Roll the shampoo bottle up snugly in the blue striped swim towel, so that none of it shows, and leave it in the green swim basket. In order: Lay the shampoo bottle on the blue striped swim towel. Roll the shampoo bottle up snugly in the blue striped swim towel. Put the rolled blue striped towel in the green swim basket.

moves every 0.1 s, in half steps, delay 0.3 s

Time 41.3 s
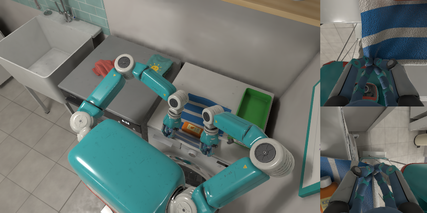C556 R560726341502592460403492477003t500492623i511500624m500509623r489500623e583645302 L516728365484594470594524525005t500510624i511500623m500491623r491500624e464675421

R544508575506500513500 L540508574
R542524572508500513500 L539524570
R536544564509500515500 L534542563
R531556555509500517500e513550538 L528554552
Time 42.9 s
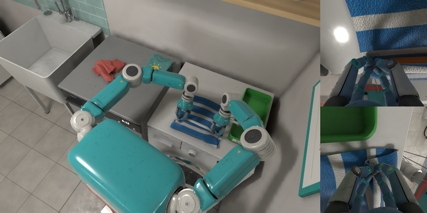C556 R578746373484594470406476475003t500492623i511500624m500509623r489500623e588668322 L533747397484594470594524524005t500510623i511500623m500491623r491500624e470691421

Rt500478500i519500500m500522501r482500500 Lt500520501i519500501m500478501r479500500
Rt500481501i518500501m500522502r481500501 Lt500517501i519500502m500479502r480500501
Rt500492501i508500501m500510501r491500501 Lt500506500i509500501m500491501r486500501
R498496498t500499501m500502501r498500501 Li502500500m500498500r491500500
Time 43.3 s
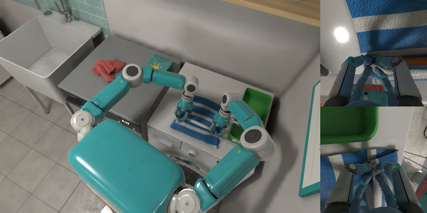C556 R578747373484594470406476475032t500477622i522500622m500522622r478500622e588668322 L533747397484594470594524524032t500524623i522500622m500478623r479500622e470691421

Lt500499500
Ri499500500 Lr496500501
Rt500501500
Lr499500501
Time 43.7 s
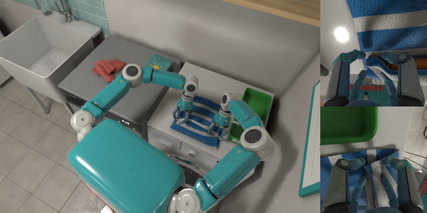C556 R578746373484594470406476475048t500469623i530500623m500530623r469500623e588668322 L533747397484594470594524524047t500530623i530500623m500470623r467500622e470691421

L500498500
R500498500 Lr501500501
L500498500
R500496500 Lr502500500
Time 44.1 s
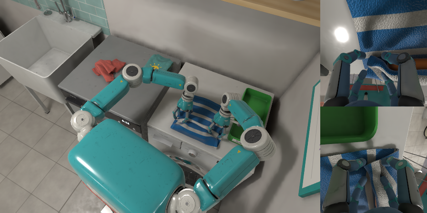C556 R578746373484594470406476475046t500470623i530500623m500530623r470500623e588668322 L533747397484594470594524524047t500530623i530500623m500470623r467500623e470691421

R501494504 L502494502
R507480515 L508480513r502500500
R516466530502500500500 L513466528502500500500
R524464544508500497500 L521466547508500497500
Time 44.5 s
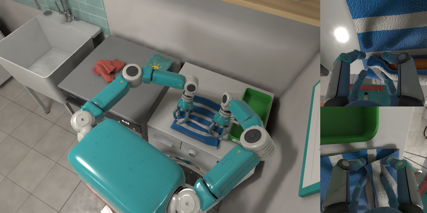C556 R578746374484594470406476475046t500470623i530500623m500530623r470500623e588669323 L533746397484594470594524525047t500530623i530500623m500470623r468500623e470691420

R533476557513500494500 L527476558513500494500
R539488570518500488500 L531486569519500490500
R543494577522500488500 L533494577524500487500
R544496581526500485500 L535496581526500485500
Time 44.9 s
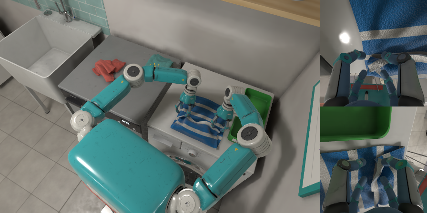C556 R584740384486596475406479474046t500470623i530500623m500530623r470500623e585670327 L538740407486596475594520526047t500530623i530500623m500470623r470500624e473689417

R545498579526500485500 L535498579526500487500
R537498566522500488500 L529498566523500490500
R528498552519500490500 L521496549517500491500
R515496528 L511496526509500494500
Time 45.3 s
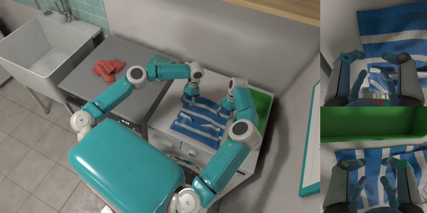C556 R593740401496600491404493472046t500470623i530500623m500530623r470500623e580677335 L546740425495600492596507528047t500530623i530500623m500470623r470500624e478688413

hold
hold
hold
R505510507502496500500t500503500i497500500m500497500r503500500 L500512510502496500500t500497500i497500500m500503500r504500500
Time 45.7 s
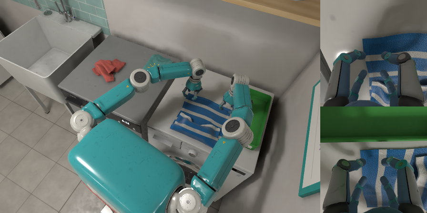C556 R598740409500600499404500472046t500470623i530500623m500530623r470500623e578681339 L549740432500600500596501528047t500530623i530500623m500470623r470500624e480689410

R511524516502494500500t500506498i492500497m500491497r509500497 L502530522500494500500t500493498i491500497m500510497r511500496
R513534518500494500500t500502500i497500500m500497500r503500500 L502538524500494500500t500497500i497500500m500503500r503500499
R511532514t500506498i492500497m500491497r508500497 L502534522500494500500t500493498i490500497m500510497r510500496
R505526507500498500500t500499501i502500501m500502501r498500501 L500528512t500501501i502500501m500498501r497500501
